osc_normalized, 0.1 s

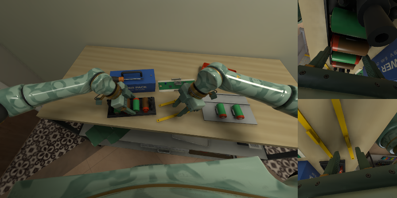R 371 -160 49, -9 39 -92, -98 -21 0, 41. L 429 48 30, 1 -47 -88, 100 -2 3, 82. Base. Camera 138 -7 521, 54 -5 -84, -9 -100 0

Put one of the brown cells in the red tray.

[0.039, 0.098, 0.090, -0.083, -0.007, -0.046, 0.26, 0.000, 0.000, 0.000, 0.000, 0.000, 0.000, -0.49, 0.000, 0.000, 0.000]
